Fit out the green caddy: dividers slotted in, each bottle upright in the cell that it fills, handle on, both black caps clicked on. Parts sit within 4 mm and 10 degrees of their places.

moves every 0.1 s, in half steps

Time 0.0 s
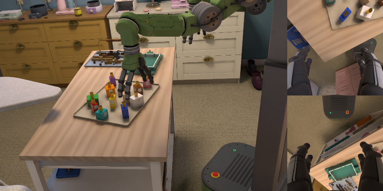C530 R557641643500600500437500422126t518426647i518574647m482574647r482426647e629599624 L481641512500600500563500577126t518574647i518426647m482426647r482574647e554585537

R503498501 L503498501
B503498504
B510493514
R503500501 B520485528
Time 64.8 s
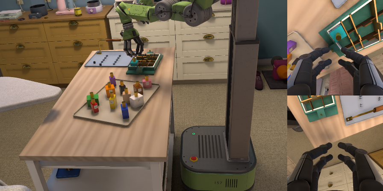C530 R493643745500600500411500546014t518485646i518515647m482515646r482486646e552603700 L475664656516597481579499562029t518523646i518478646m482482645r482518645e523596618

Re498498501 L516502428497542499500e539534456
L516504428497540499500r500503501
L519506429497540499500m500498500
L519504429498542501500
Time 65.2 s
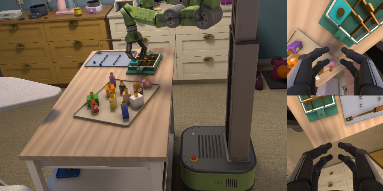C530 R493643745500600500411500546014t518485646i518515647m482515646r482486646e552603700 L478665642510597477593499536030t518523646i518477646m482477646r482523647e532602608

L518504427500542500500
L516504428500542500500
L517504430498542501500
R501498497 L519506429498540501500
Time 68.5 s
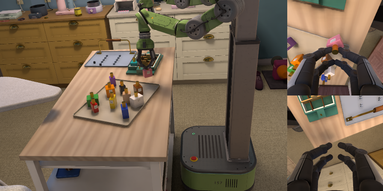C530 R493642745500600500411499546014t518485646i518515647m482515646r482486646e552603700 L489667617497596474599500489011t518513646i518486646m482494643r482505643e555611590

L513488562502458499500
L513488562502458499500
L515488561502460499500
L515488561501460502500
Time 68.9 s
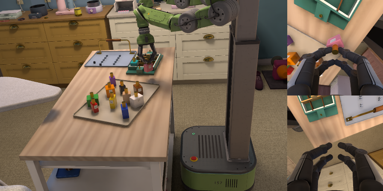C530 R493642745500600500411499546014t518485646i518515647m482515646r482486646e552603700 L492665632506596474598500521011t518513646i518486646m482494643r482505643e548605597

L515488561501458502500
L515488561503458501500
L513488562502458499500
L513490562502458499500
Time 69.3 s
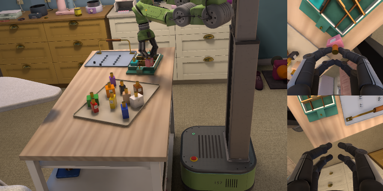C530 R493642745499600500411499546014t518485646i518515647m482515646r482486646e552603700 L495663645513596477587500549011t518513646i518486646m482494643r482505643e542599604

L512490560500458500500
L513494555501462502500
L512500549503466501500
L510504533503476501500
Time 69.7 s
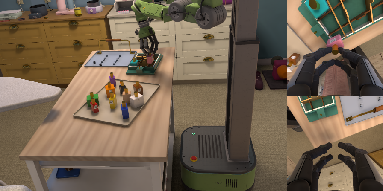C530 R493643745499600500411499546014t518485646i518515647m482515646r482486646e552603700 L497663656518596481572500570011t518513646i518486646m482494643r482505643e538595611

L505502516
hold
hold
hold
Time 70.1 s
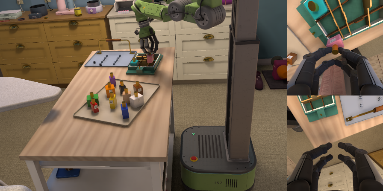C530 R493643745500600500411499546014t518485646i518515647m482515646r482486646e552603700 L498663658518597482570500571011t518513646i518486646m482494643r482505643e537595612

L503504498500494500500
L503514498500490500500
L503528498
L501538497
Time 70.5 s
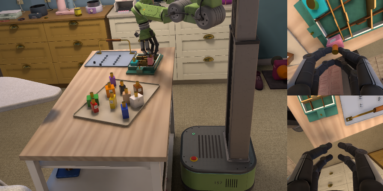C530 R493643745500600500411500546014t518485646i518515647m482515646r482486646e552603700 L498667658520596482567500575011t518513646i518486646m482494643r482505643e537596612

L501542497
L501538497
L502524499
hold
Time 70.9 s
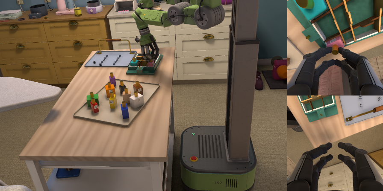C530 R493643745500600500411499546014t518485646i518515647m482515646r482486646e552603700 L498674658520596482567500574011t518513646i518486646m482494643r482505643e537600612

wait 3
Lt500489495i500516493m500510495r500490495
L502498496t500496498i500506498m500503498r500497498
L502496496t500501500i500499500m500499500r500501500
L501492497t500501500i500499500m500499500r500501500
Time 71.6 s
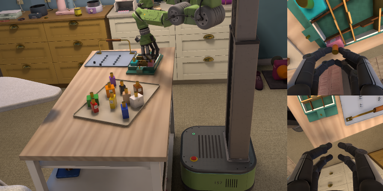C530 R493643745500600500411500546014t518485646i518515647m482515646r482486646e552603700 L498674658519597482567500574012t518514646i518486646m482493643r482506643e537600612

L502466499t500502500i500498500m500498500r500502500
L497442495t500502500i500498500m500498500r500502500
L477448472500512500500t500505500i500495500m500493501r500508501
L455474445499526498500t500507500i500493500m500488502r500513502
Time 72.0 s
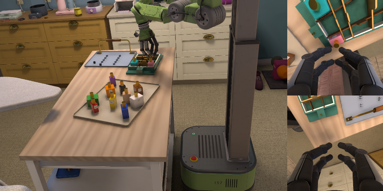C530 R493643745499600500411500546014t518485646i518515647m482515646r482486646e552603700 L496665656519597482569500573019t518517646i518482646m482490644r482509644e537596611

L436490426499534498500m500488502r500513502
L430496418500538500500m500491502r500509502
L428502415500540500500r500505501
L428504415498542501500r500503501
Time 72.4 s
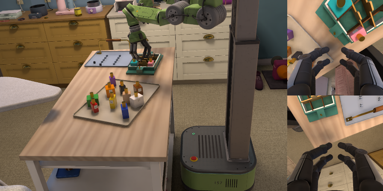C530 R493643745500600500411500546014t518485646i518515647m482515646r482486646e552603700 L482664640515597478585499553030t518523646i518477646m482478646r482522646e534598606

L426504416499540503500
L427502418499540503500m500499500
L426502416499540503500
L426502416499542503500
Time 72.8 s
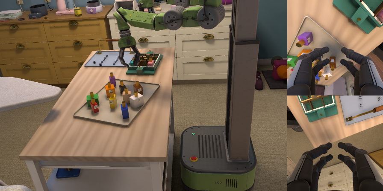C530 R493642745499600500411499546014t518485646i518515647m482515646r482486646e552603700 L466665623507597475596499527030t518523646i518477646m482477646r482523646e530602602

L426504416498542501500
L426504416500540500500
L426504416501540502500
L426502416499540503500
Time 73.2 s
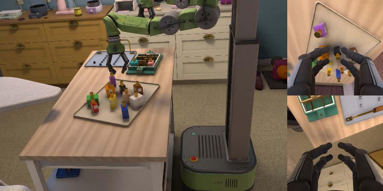C530 R493643745499600500411499546014t518485646i518515647m482515646r482486646e552603700 L451666606501597474600499498030t518523646i518477646m482477646r482523646e524606597

L427502418499540503500
L426502416499540503500
L426502416499542503500
L427504418499540503500
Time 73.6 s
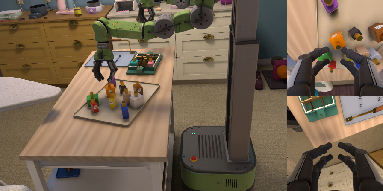C530 R493642745499600500411499546014t518485646i518515647m482515646r482486646e552603700 L437667591494597475597499474030t518523646i518477646m482477646r482523646e516607592

L429504421501538502500
L434506425501536502500
L441508435499532503500
L454512448499526503500
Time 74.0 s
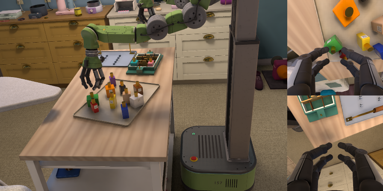C530 R493642745499600500411499546014t518485646i518515647m482515646r482486646e552603700 L422668573488597478585499448030t518523646i518477646m482477646r482523646e507605586

L474508471499516503500
hold
hold
L503498501501500502500
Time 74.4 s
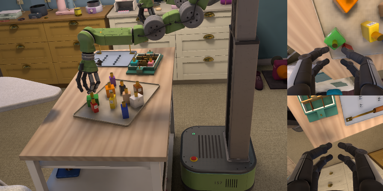C530 R493642745499600500411499546014t518485646i518515647m482515646r482486646e552603700 L418670569485597478581499442030t518523646i518477646m482477646r482523646e505605584

hold
L500500500
hold
Lt500498500i500502500m500502500r500498500
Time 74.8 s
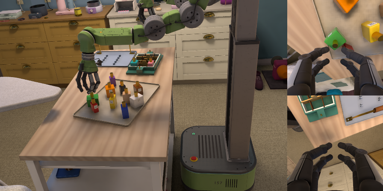C530 R493642745500600500411499546014t518485646i518515647m482515646r482486646e552603700 L418670569485597479581500442030t518523646i518477646m482477646r482523646e505605584

L503512501t500493500i500508500m500508500r500492500
L503524501t500489500i500511500m500511500r500488500
L503534501t500495500i500505500m500505500r500495500
L500530500t500496499i500507498m500507498r500493498
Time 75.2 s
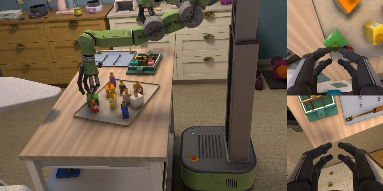C530 R493642745499600500411499546014t518485646i518515647m482515646r482486646e552603700 L418673570485597479581500442015t518515646i518484646m482484646r482515647e504606584

L503520501t500494498i500509497m500509497r500491497
Lt500493497i500510496m500510496r500490496
Lt500492497i500510497m500508497r500492497
Lt500491497i500512496m500506498r500494498
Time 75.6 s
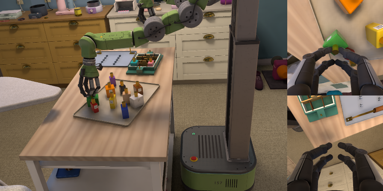C530 R493642745499600500411499546014t518485646i518515647m482515646r482486646e552603700 L418677570485597479581500442012t518514646i518486646m482493643r482506643e504607584

L503494501t500490496i500513495m500506497r500493497
L504464502t500489496i500515495m500508497r500492497
L508428509500498500500t500488495i500516493m500509496r500491496
L518402527500492500500t500487495i500518493m500510496r500490495
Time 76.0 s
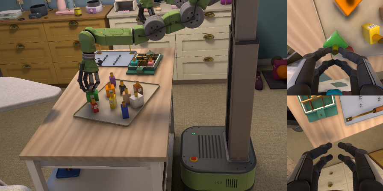C530 R493642744500600500411500546014t518485646i518515647m482515646r482486646e552603700 L419668571485597479582500443011t518513646i518486646m482494643r482506643e505605584

L533402545500486500500t500486495i500520492m500511495r500489495
L545416566500480500500t500486494i500521491m500513494r500487494
L554438582500476500500t500485493i500522490m500514493r500486493
L559462590501474497500
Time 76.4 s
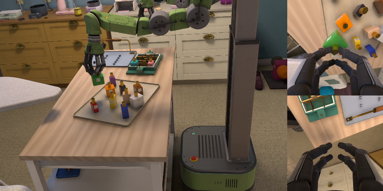C530 R493642745500600500411499546014t518485646i518515647m482515646r482486646e552603700 L428653585487596477589501455011t518513646i518486646m482494643r482505643e511602590

L561480594501472497500i500521490m500512494r500487493
L565492596501470497500
L566496598500470500500t500486494i500520491r500488494
L566498598502470499500m500511495
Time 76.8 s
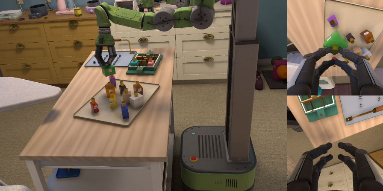C530 R493643745500600500411500546014t518485646i518515647m482515646r482486646e552603700 L439652602492596475596500471011t518513646i518486646m482494643r482505643e518600597

L566498598502470499500
L566498598502470499500
L565498596501470497500
L565496596501470497500e510482538
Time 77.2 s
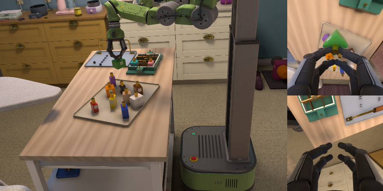C530 R493642745500600500411500546014t518485646i518515647m482515646r482486646e552603700 L453652625498596474600500494011t518513646i518486646m482494643r482505643e523596604

L565496596502470499500t500487494i500519491r500489495e510484538
L565498596502470499500
L566498594502470499500e508484542
L566498594502472499500e506492543
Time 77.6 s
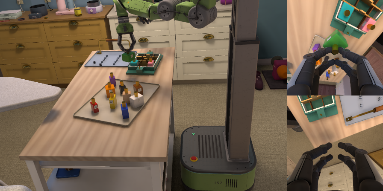C530 R493643745500600500411499546014t518485646i518515647m482515646r482486646e552603700 L467652645504596474599500515011t518513646i518486646m482494643r482505644e525593612

L564498595502472499500e505494545
L562496596502470499500e503490549
L563500593500470500500e503494549
L563504588500472500500
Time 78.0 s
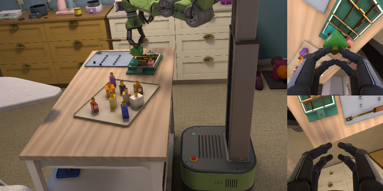C530 R493643745500600500411499546014t518485646i518515647m482515646r482486646e552603700 L478652662508596475595500532011t518513646i518486646m482494643r482505644e526592622

L559510581502474499500
L552518574503476501500
L545530566503480501500
L533542545503486501500
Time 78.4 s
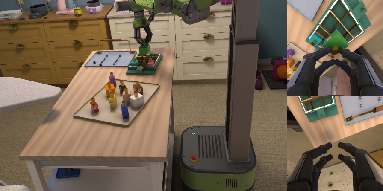C530 R493643745499600500411499546014t518485646i518515647m482515646r482486646e552603700 L489657680513596477587500549011t518513646i518486646m482494643r482505644e527589631

L519548524502490499500
L508534509
L503512501
hold
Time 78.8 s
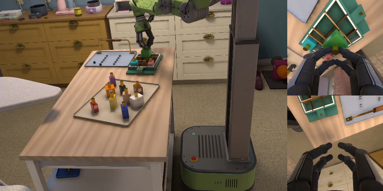C530 R493643745500600500411500546014t518485646i518515647m482515646r482486646e552603700 L491663682514596477586500551011t518513646i518486646m482494643r482505644e527591634

hold
Re498498501 L502516496501500502500e500518500
L502536496499498503500
L502550496
